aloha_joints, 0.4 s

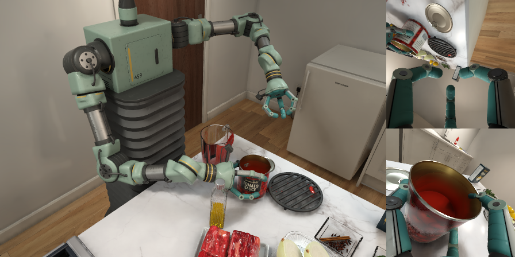R joints 25 10 -27 92 -140 44 -132, 617 24 68, 65 72 -25, 74 -67 1, 100, tips 0 -84 144, 34 29 147, -34 30 148. L joints 94 72 -108 116 -119 33 160, 548 286 165, 63 -44 -64, -16 74 -66, 35, tips 0 26 132, 22 -12 133, -22 -13 133. Torso joints 468. Camera 946 -629 764, -56 60 -57, 72 69 0
[1.641, 1.253, -1.880, 2.020, -2.073, 0.569, 2.799, 0.25, 0.000, 0.026, 0.132, 0.022, -0.012, 0.133, -0.022, -0.013, 0.133, 0.430, 0.175, -0.470, 1.598, -2.445, 0.775, -2.308, 0.70, 0.000, -0.084, 0.144, 0.034, 0.029, 0.147, -0.034, 0.030, 0.148, 0.468]

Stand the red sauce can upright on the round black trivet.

[1.641, 1.254, -1.880, 2.020, -2.071, 0.569, 2.798, 0.25, 0.000, 0.026, 0.133, 0.022, -0.012, 0.133, -0.023, -0.013, 0.133, 0.449, 0.177, -0.466, 1.638, -2.491, 0.820, -2.263, 0.60, 0.000, -0.046, 0.151, 0.021, 0.000, 0.141, -0.022, -0.001, 0.141, 0.468]
